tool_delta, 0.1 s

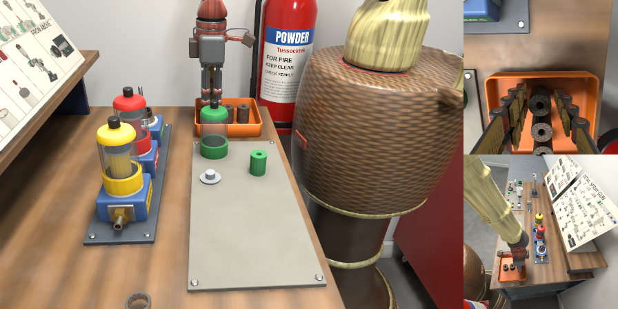R -38 347 748, -1 100 -1, -11 0 99, 40. Camera 1242, 2 53 85, 100 -3 0

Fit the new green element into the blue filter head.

R500499489
